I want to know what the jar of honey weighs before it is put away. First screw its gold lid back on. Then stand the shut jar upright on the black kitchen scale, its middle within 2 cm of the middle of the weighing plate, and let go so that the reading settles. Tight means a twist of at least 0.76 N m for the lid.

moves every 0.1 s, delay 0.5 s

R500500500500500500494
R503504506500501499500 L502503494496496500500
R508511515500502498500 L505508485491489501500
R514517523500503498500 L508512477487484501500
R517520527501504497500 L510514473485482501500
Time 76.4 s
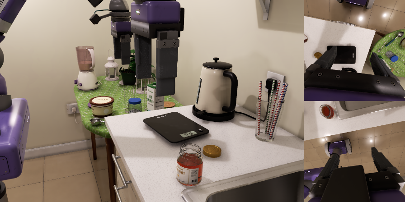C521 R500533359500600500533500406094e426473362 L476548479500600500467500594094e403474487

R518523530501505497500 L510517470483480502500
R518525533500505496500 L511517467481478501500
R520527536500505496500 L513518465480477501500
R522528537501506496500 L515519463479476501500
R523530539501506496500 L517521462479475502500
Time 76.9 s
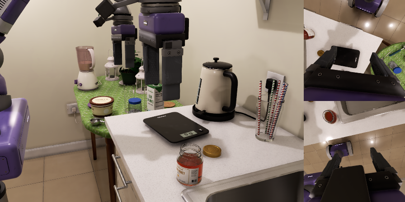C521 R505539366502600500529499404088e428473364 L478552471500599485451513586094e405476487

R524531540501506496500 L518521461478475502500
R524532540501506495500 L518522461477474501500
R524532541501506495500 L519522463477473501500
R524532541500506495500 L519522464478473501500
R524533540500506495500 L519524465478474501500
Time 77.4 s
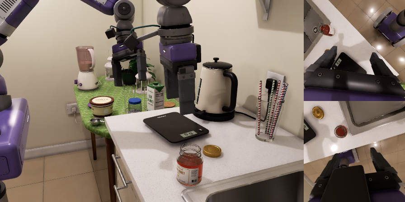C521 R516553385509600500519499402088e438478371 L485562452510587452420535548094e410481490

R522531536501505496500 L518523469480476501500
R519527530501504497500 L515520475483479501500
R517524527501504496500 L514517479484481501500e510599542
R517525527500505496500 L515516481483480500500e505609527
R517527527500505497500 L517517482483479500500e503604504
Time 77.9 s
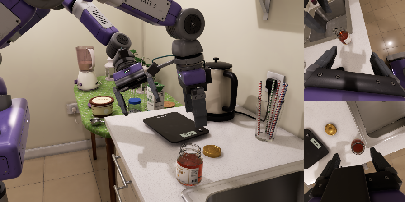C521 R530571407517598499507498400088e451489384 L495574430537563432409539487094e417491496

R517528526501504497500 L518518483483479500500e499593488
R517528523501504496500 L517520484483479500500e494587477
R515526519500504496500 L515519488484480500500e492573472
R512524514500504497500 L513518493486483500500e492553473
R508516508 L509512496490489500500e495530481
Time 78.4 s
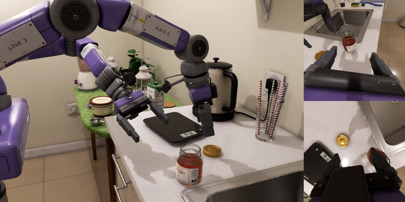C521 R540586424523597498498499400088e460504398 L502586417562542434422524442094e425536516

R503507503501501499500 L503505498e497512492
L500501499e499503498
R500499500 Le500500499
hold
hold
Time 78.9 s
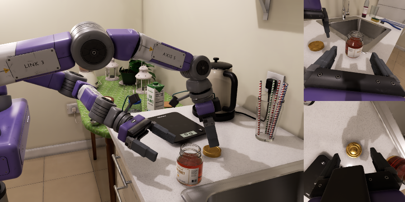C521 R548601434528596497490499400088e465524409 L511596411582527449447501415094e423577505

R499505499 L507503495e507495495
R497510500 L517506489e516487486
R498514500 L524508484e520482480
R500515500 L527508484e520482476
R500515499 L526508485e518484474
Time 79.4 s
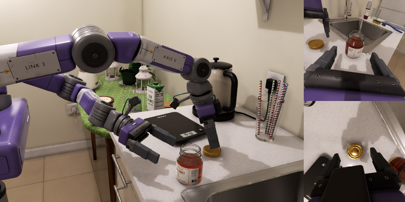C521 R549601435529596497490500401088e465526409 L511596410583526450449500414094e422580503

R500513500 L523506487e514487476
R500510500 L518504490e510492480
R500507500500500500460 L512503493500499500460e505497485
R500503500500500500460 L506501496500499500460
R500501501500500500460 L503500499500500500460
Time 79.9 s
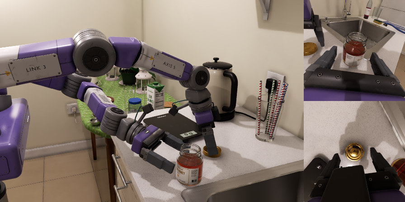C521 R548608435529596497490500401088e465528409 L522600403583526450448500414094e430573494

R499501501 L501501499500500500461
R500501500500500500460 L500500500
R500500500500500500469
R500500500
hold
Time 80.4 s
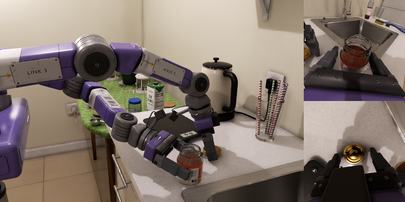C521 R548612435529596497490500401088e466531410 L529602399583526451449500414080e434569485

hold
R498490507500492500500
R495480515500485500500
R493473520500481500500
R492472521500479500500 L500500500
